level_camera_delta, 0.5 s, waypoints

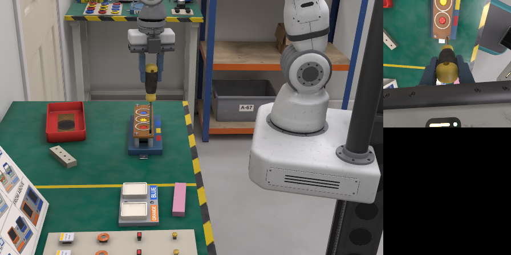R -88 464 1204, -1 100 0, 97 1 26, 31. Base. Camera 691, 2 45 89, 100 -4 0

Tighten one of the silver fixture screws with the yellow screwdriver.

R497503501500579500469 B500500500
